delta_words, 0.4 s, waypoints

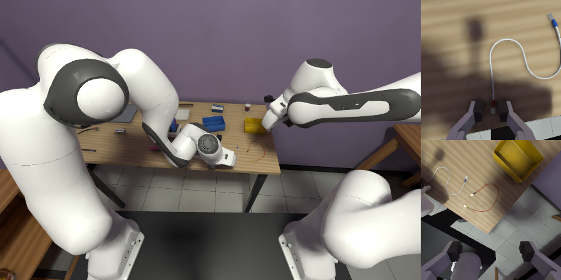R 284 503 525, -11 99 12, 84 2 54, 80. L 24 692 471, 11 91 39, 96 0 -28, 22. Camera 711, 0 76 65, 100 0 0

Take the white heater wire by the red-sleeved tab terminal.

R right 0 L right 5 down 2 away 4 tipaway 0
